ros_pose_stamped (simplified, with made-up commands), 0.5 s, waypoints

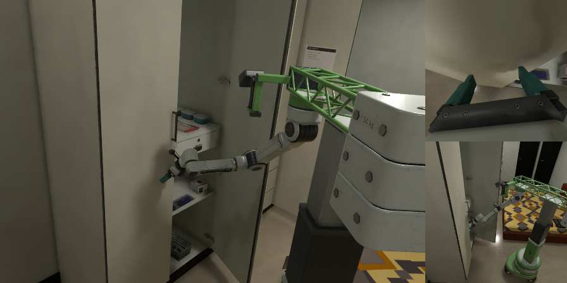R 660 583 961, 40 55 -73, 88 -44 15, 94. Camera -901 458 1772, 93 -7 -35, -4 -100 8
pose: {position: {x: 0.6601, y: 0.5833, z: 0.9613}, orientation: {x: -0.778, y: -0.511, z: -0.341, w: 0.129}}
gripper: {position: 0.0940}

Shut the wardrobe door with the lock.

pose: {position: {x: 0.6216, y: 0.3967, z: 0.9676}, orientation: {x: -0.799, y: -0.493, z: -0.261, w: 0.226}}
